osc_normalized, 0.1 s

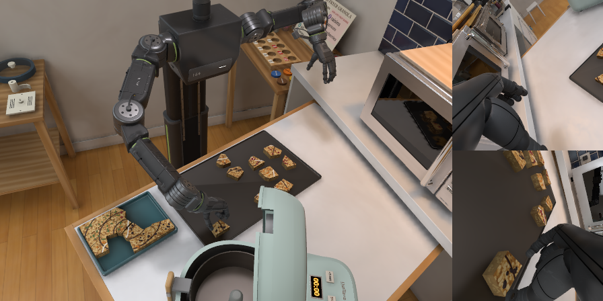R 633 -261 52, 40 7 -91, -17 99 0, 33, tips 13 8 104, 13 71 105, 5 37 62, -9 34 56, -18 33 50. L 401 299 297, 0 -1 -100, -100 0 0, 81, tips 13 10 103, 18 -89 104, 3 -90 105, -11 -90 102, -24 -88 86. Base. Camera 1141 -608 991, -58 40 -71, 53 85 5

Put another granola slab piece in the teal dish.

[-0.002, -0.006, -0.043, 0.000, 0.000, 0.000, 0.11, -0.002, -0.018, 0.000, 0.000, 0.018, 0.000, 0.000, 0.000, 0.000, 0.000, 0.000, 0.000, 0.000, 0.000, 0.000, 0.000, 0.000, 0.000, 0.000, 0.000, 0.000, -1.00, 0.000, 0.000, 0.000, 0.000, 0.000, 0.000, 0.000, 0.000, 0.000, 0.000, 0.000, 0.000, 0.000, 0.000, 0.000, 0.000, 0.000, 0.000]
